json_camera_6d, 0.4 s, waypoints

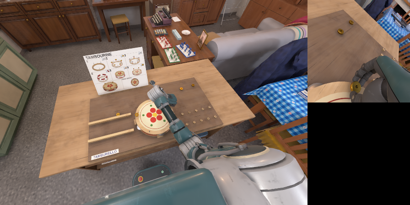R 101 12 800, -1 53 85, 93 -32 21, 17, tips 16 30 124, 24 63 126, 6 62 125, -10 43 56, -22 42 51. Base. Camera 762, 0 -54 -84
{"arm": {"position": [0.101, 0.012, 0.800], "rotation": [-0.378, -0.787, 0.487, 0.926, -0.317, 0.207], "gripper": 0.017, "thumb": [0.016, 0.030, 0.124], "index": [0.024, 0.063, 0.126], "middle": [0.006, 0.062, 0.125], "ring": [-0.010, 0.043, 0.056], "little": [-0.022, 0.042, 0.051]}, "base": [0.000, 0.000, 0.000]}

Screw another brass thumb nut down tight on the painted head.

{"arm": {"position": [0.099, 0.012, 0.800], "rotation": [0.505, -0.728, 0.463, 0.863, 0.428, -0.270], "gripper": 0.002, "thumb": [0.017, 0.043, 0.120], "index": [0.022, 0.054, 0.123], "middle": [0.006, 0.057, 0.124], "ring": [-0.011, 0.043, 0.056], "little": [-0.022, 0.042, 0.051]}, "base": [0.000, 0.000, 0.000]}
